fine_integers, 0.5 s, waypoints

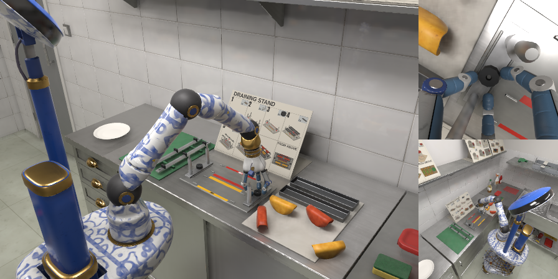R 530 -189 935, 0 -19 -98, -1 98 -19, 39, tips 0 -26 147, 29 11 147, -22 12 147. Base. Camera -476 -898 1816, 64 61 -47, 67 -74 -4
52956,-18932,93542,107,-31257,2929,3868,0,-2613,14666,2853,1135,14737,-2194,1236,14654,0,0,0

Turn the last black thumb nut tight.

51383,-19507,93543,1176,-31357,3005,3571,0,-2368,14598,2220,1302,14613,-2254,1264,14691,11,19,3
